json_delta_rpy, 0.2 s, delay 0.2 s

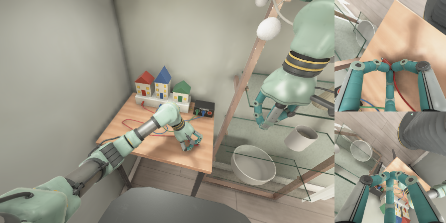R 410 -181 330, 0 -1 -100, -14 99 -1, 0, tips 0 -9 146, 7 2 147, -6 2 147. L 523 -26 14, 5 -51 -86, -90 34 -26, 7, tips 0 12 132, 10 -5 130, -9 -6 132. Base. Head 12 43. Camera 108 16 611, 71 15 -69, 21 -98 0

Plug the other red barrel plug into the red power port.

{"left": {"position": {"x": 0.3, "y": 0.1, "z": 7.9}, "grip": 0.00}}
